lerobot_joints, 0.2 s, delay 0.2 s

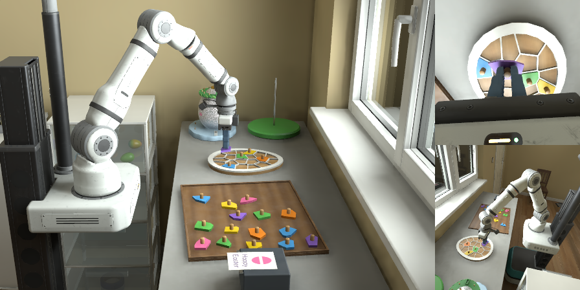R joints -39 31 104 0 45 47, 473 331 82, 0 0 -100, 13 99 0, 10. Torso joints 409. Camera 407 -1610 809, 2 94 -35, 100 -2 0
{"j1.pos": -38.8, "j2.pos": 31.5, "j3.pos": 103.6, "j4.pos": -0.5, "j5.pos": 44.9, "j6.pos": 46.7, "grip.pos": 10, "t1.pos": 409.2}

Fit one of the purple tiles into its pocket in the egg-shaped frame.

{"j1.pos": -44.0, "j2.pos": 34.4, "j3.pos": 101.0, "j4.pos": -0.3, "j5.pos": 44.4, "j6.pos": 65.2, "grip.pos": 0, "t1.pos": 409.2}
